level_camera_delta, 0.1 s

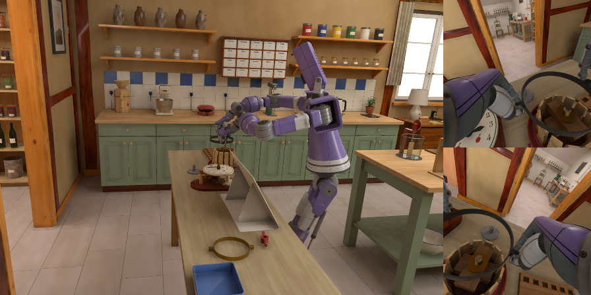R 17 554 2248, -1 99 -16, -100 -2 -9, 1, tips 16 34 124, 17 55 126, 7 45 63, -10 43 56. L 34 552 2067, -6 92 40, 100 2 9, 0, tips 16 -36 125, 17 -58 126, 6 -45 63, -10 -43 56. Base. Camera 779, 1 27 96, 100 -5 0

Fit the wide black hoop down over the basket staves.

R511524520499490501499t501516495i502483493m500500500r500500500 L527524521499490501500t503482494i502518493m500500500r500500500 B500500500
